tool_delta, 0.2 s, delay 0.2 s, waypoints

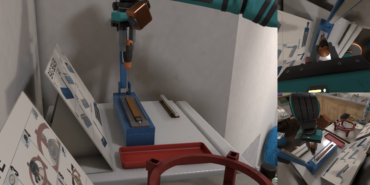R -36 174 1055, -1 100 4, 70 -2 71, 31. Camera 429, 1 31 95, 100 -2 0

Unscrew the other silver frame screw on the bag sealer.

R500502499501500618491
